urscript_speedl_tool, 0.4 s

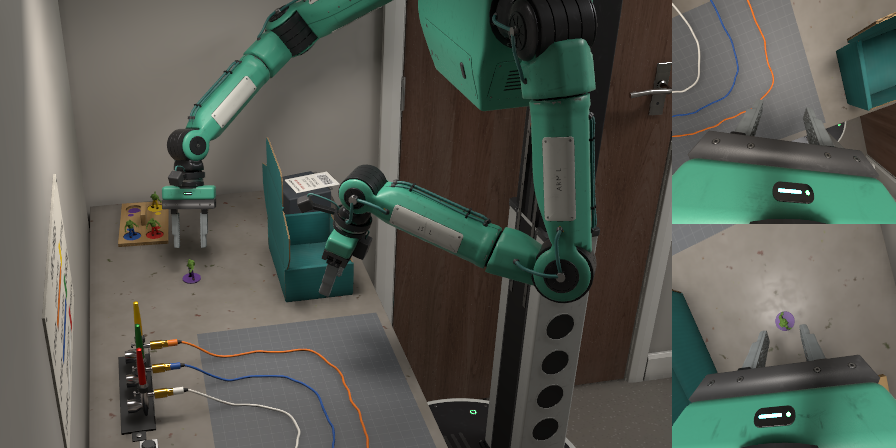R -307 1065 1799, 1 92 -40, -100 0 -3, 46. L -1 987 1532, -26 96 9, 31 0 95, 60. Base. Camera 1966, 0 49 87, 100 -1 0

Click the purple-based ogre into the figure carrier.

speedl(in_tool([0.007, -0.010, 0.005, 0.03, 0.03, -0.08]), a=5) # right
rq_move(149) # right
speedl(in_tool([0.000, 0.000, 0.000, 0.00, 0.00, 0.00]), a=5) # left
rq_move(115) # left
set_base([0.000, 0.000, 0.000])
